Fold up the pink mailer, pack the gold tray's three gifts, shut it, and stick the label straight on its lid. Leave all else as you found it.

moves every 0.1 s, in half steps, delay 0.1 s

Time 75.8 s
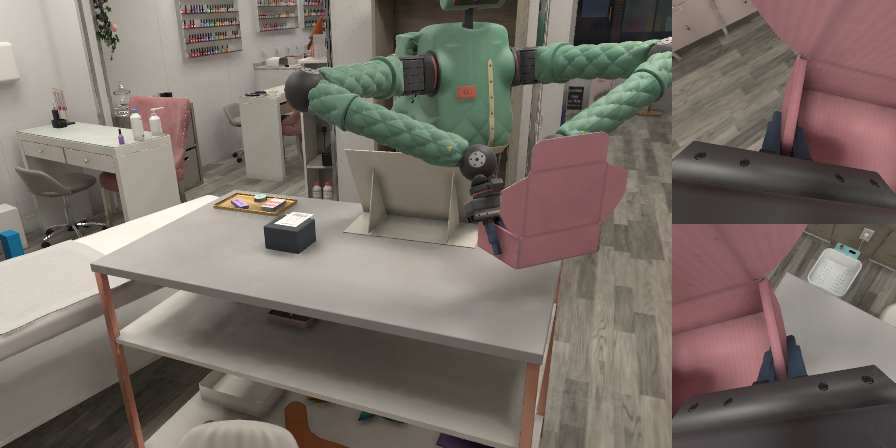C521 R592633541517584449405500468010e480546634 L644633559518585450406501467009e732539653

B491487484
B484477473
B479470464
B473462455
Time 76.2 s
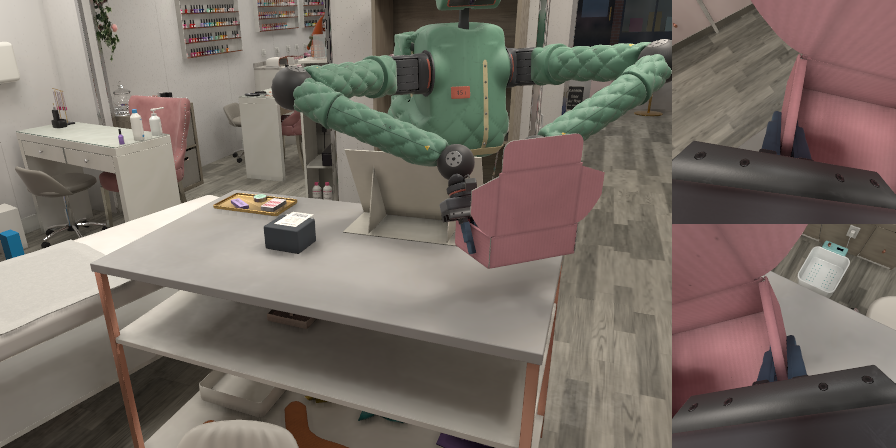C521 R567633546513584448403500475010e461546648 L620633561514585449403501474009e714539648

B469456447
B467454444
B466452441
B466453443
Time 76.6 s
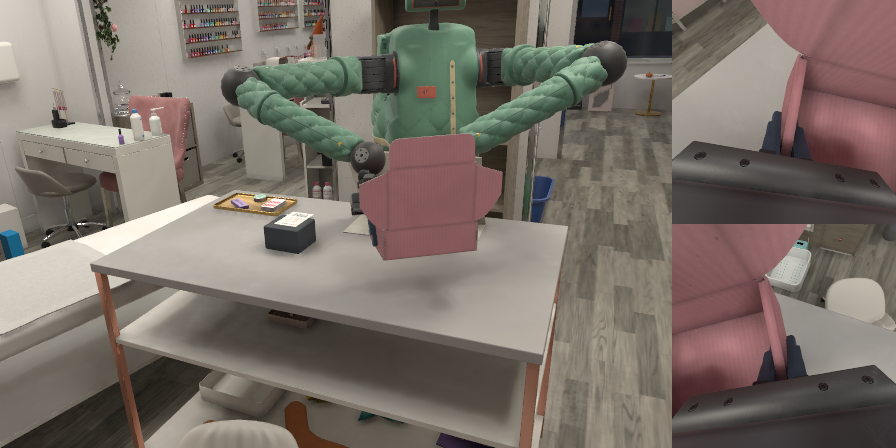C521 R508633566506584447400501490010e421546682 L563633571507585447401501489009e671539643

B468456445
B471460451
B476466458
B483475469
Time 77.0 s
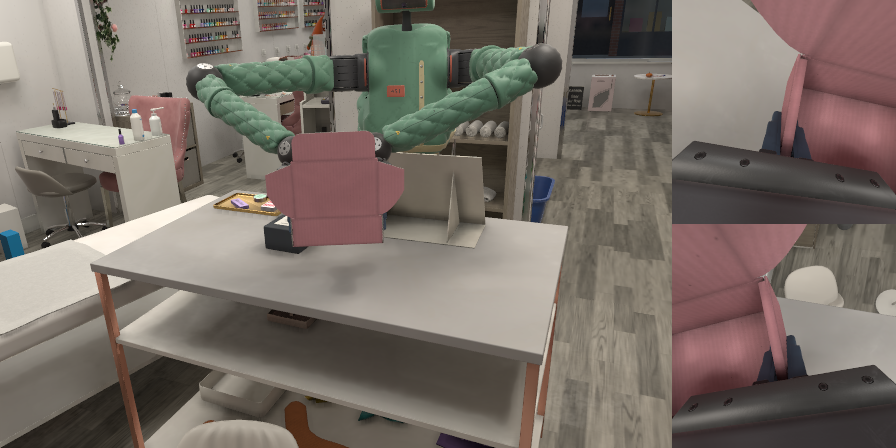C521 R461633591498584446400501504010e392546717 L516632589499584446400501503009e633539644

B489484479
B495492491
B498494494
B498488489
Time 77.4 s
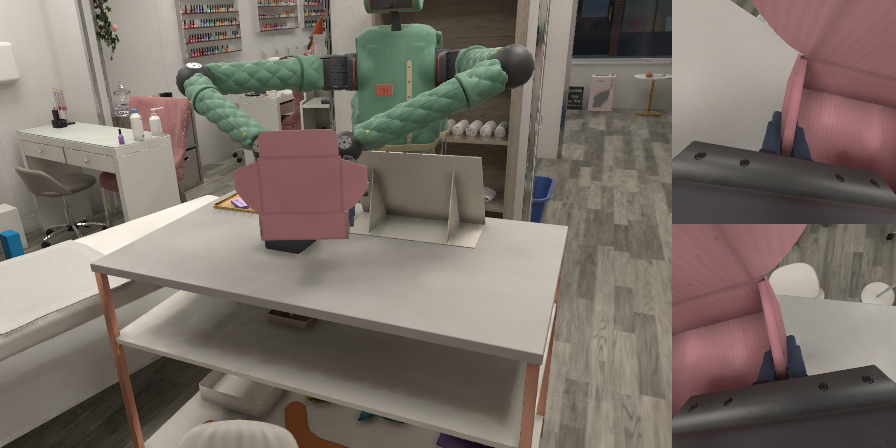C521 R449633598495584447400500509010e384546727 L504633593497585447400501508009e623539645

B496480481
B494472474
B492465467
B491459461
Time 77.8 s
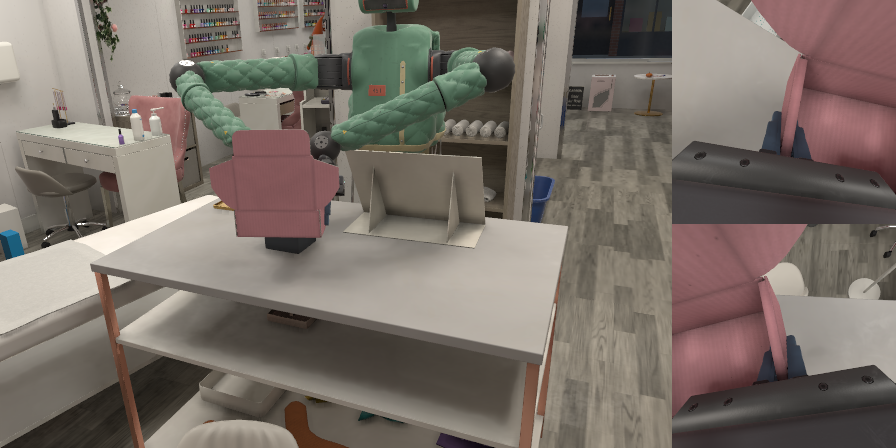C521 R423633611491584447401500516010e367546747 L477633603493585447401501515009e598539645

B490455457
B489451453
B488449451
B488451453
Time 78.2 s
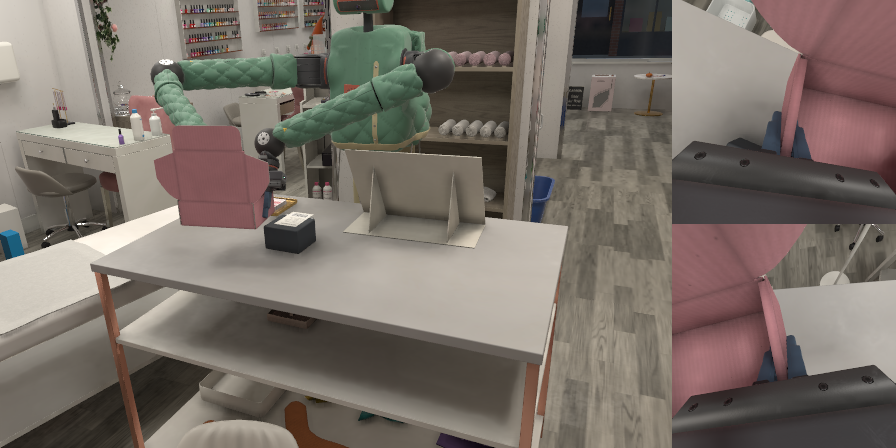C521 R379633639485584448404500529010e343546780 L432633624486585449404501528009e559539649

B488452453
B489455455
B491460461
B492464466
